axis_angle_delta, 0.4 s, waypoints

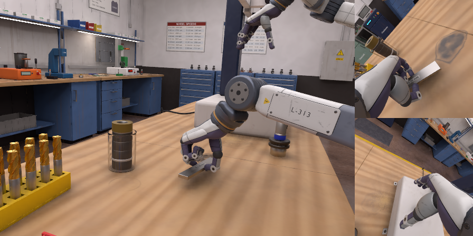R 521 65 340, 0 0 -100, 100 0 0, 96, tips 15 -12 123, 21 106 124, 4 106 125, -13 107 122, -28 104 102. L 450 467 20, 0 0 -100, -100 -8 0, 10, tips 17 -28 107, 18 -64 108, 6 -43 67, -10 -40 60, -21 -40 54. Base. Camera 118 974 268, 61 -76 -20, -77 -63 5

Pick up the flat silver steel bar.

right position: 0.0 0.0 0.0
left position: 5.0 4.0 6.7; rotation: 0.01 0.01 1.00 3.4; gripper: 0.0; thumb: 0.0 -0.8 -0.4; index: 0.2 0.9 -0.4; middle: 0.0 0.0 -0.3; ring: 0.0 -0.1 -0.3; little: 0.0 -0.1 -0.2
base: 0.0 0.0 0.0
